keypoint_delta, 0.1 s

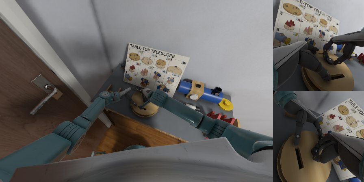R 64 594 324, 0 100 0, -25 0 97, 23, tips 12 28 124, 24 68 125, 6 65 125. L 12 597 341, 85 45 -28, -34 8 -94, 96, tips 17 9 122, 24 -106 124, 6 -106 125. Base. Camera 653, 0 83 56, 100 0 0

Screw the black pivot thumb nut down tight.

R497501500501499495499499504t501498500i500501500m500502500 L500504499498501499498503499t496498500i500500500m497501501 B500500500
